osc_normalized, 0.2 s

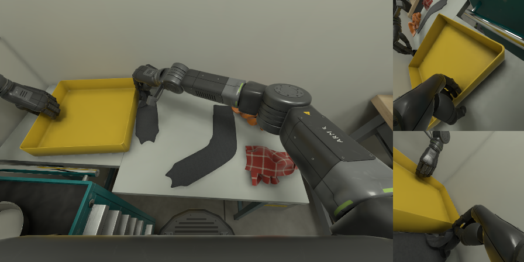R 585 219 73, 34 35 -88, 40 79 47, 0, tips 17 53 120, 25 59 128, 4 41 122, -12 47 121, -28 49 109. L 476 577 40, 20 30 -93, 0 95 31, 30, tips 14 -27 124, 21 -73 125, 4 -71 125, -12 -67 121, -27 -69 109. Base. Head 0 55. Camera 73 4 532, 56 0 -83, 0 -100 0

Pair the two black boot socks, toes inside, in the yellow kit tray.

[0.000, 0.000, 0.000, 0.000, 0.000, 0.000, 1.00, 0.000, 0.000, 0.000, 0.000, 0.000, 0.000, 0.000, 0.000, 0.000, 0.000, 0.000, 0.000, 0.000, 0.000, 0.000, 0.000, 0.000, 0.000, 0.000, 0.000, 0.000, 0.16, 0.000, 0.000, 0.000, 0.000, 0.010, 0.001, 0.000, 0.000, 0.000, 0.000, -0.029, -0.002, 0.000, -0.023, -0.002, 0.000, 0.000, 0.000, 0.000, 0.000]
